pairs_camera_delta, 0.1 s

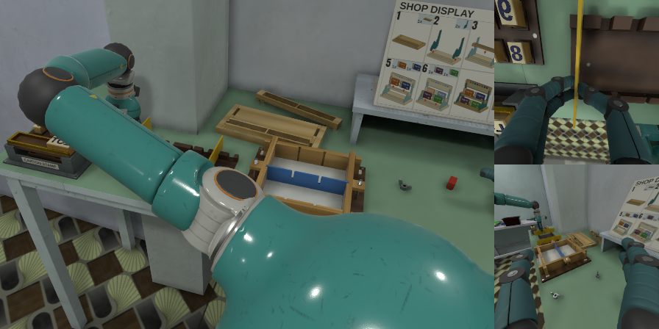R 484 -14 756, -72 -41 56, 70 -42 58, 126, tips 0 -75 146, 12 74 147, -12 74 147. L -313 -57 1045, -10 76 64, 96 25 -15, 0, tips 0 8 145, 12 -8 147, -12 -8 147. Base. Camera 691, 5 -78 -63

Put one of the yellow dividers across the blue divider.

R: position x=+0 y=+0 z=+0 | L: position x=+2 y=-23 z=-18 rotation rx=+0.1 ry=+0.0 rz=+0.0 thumb thumb_x=+0 thumb_y=-15 thumb_z=-8 index index_x=+0 index_y=+12 index_z=-5 middle middle_x=+0 middle_y=+12 middle_z=-5 | base forward=+0 left=+0 turn_left=+0.0
